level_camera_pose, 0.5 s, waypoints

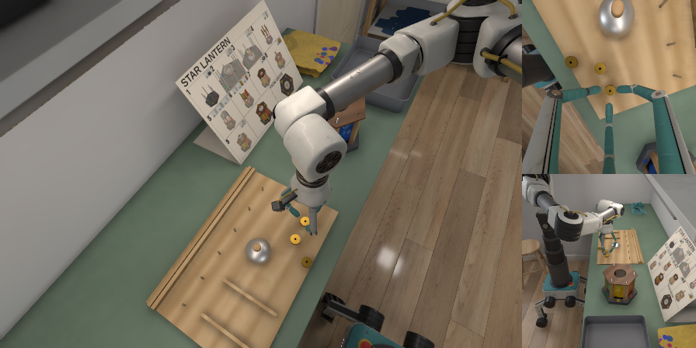R 60 653 269, 0 100 0, -8 0 100, 35, tips 0 -25 199, 21 12 199, -21 12 199. Base. Camera 706, -7 85 52, 100 8 0
R515663317500600500492500600035t500500500i500500500m500500500 B500500500

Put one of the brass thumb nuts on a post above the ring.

R515672318500600500492500600036t500501500
